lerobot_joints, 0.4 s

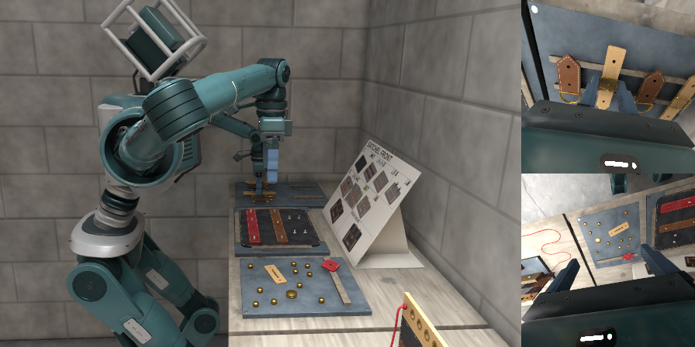R joints 140 62 -112 122 -59 97 -122, 333 -250 284, 0 0 -100, 0 100 0, 110. L joints 89 85 -108 113 83 -73 -154, 356 412 21, 0 -1 -100, 5 100 0, 32. Torso joints 321. Base. Camera 244 -1192 539, 7 96 -27, 100 -7 2
{"right_j1.pos": 139.9, "right_j2.pos": 61.6, "right_j3.pos": -112.3, "right_j4.pos": 122.3, "right_j5.pos": -59.1, "right_j6.pos": 97.2, "right_j7.pos": -121.9, "right_grip.pos": 100, "left_j1.pos": 89.5, "left_j2.pos": 85.1, "left_j3.pos": -107.6, "left_j4.pos": 113.3, "left_j5.pos": 82.8, "left_j6.pos": -73.1, "left_j7.pos": -153.7, "left_grip.pos": 29, "t1.pos": 321.1, "forward.pos": 0.0, "left.pos": 0.0, "turn_left.pos": 0.0}

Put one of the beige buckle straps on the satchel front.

{"right_j1.pos": 139.9, "right_j2.pos": 61.6, "right_j3.pos": -112.3, "right_j4.pos": 122.3, "right_j5.pos": -59.1, "right_j6.pos": 97.2, "right_j7.pos": -121.9, "right_grip.pos": 100, "left_j1.pos": 90.0, "left_j2.pos": 85.4, "left_j3.pos": -107.0, "left_j4.pos": 113.7, "left_j5.pos": 83.2, "left_j6.pos": -74.3, "left_j7.pos": -153.5, "left_grip.pos": 19, "t1.pos": 321.2, "forward.pos": -0.1, "left.pos": 0.2, "turn_left.pos": 0.0}
